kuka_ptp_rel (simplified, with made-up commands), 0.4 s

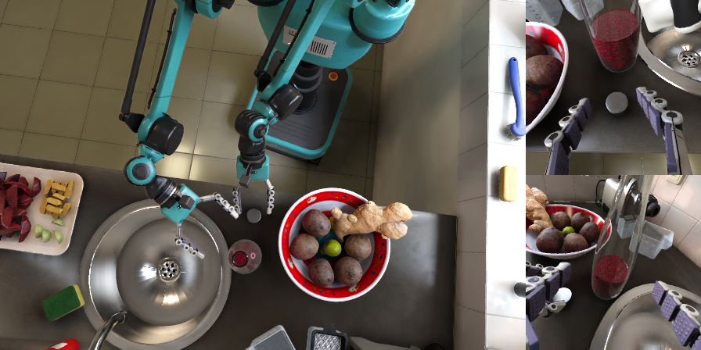R joints 4 63 121 61 77 -83, 799 -20 161, 29 84 -47, 94 -33 0, 116. L joints -23 48 148 -35 59 54, 692 30 70, 66 25 -71, 36 -93 0, 72. Torso joints 245. Camera 784 91 1073, -19 -7 -98, -35 94 0

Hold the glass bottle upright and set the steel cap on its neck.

R: PTP_REL {A1 -4.41, A2 5.81, A3 -1.35, A4 -0.56, A5 -3.76, A6 1.39}
L: PTP_REL {A1 0.49, A2 4.25, A3 2.29, A4 0.19, A5 -0.32, A6 -0.44}
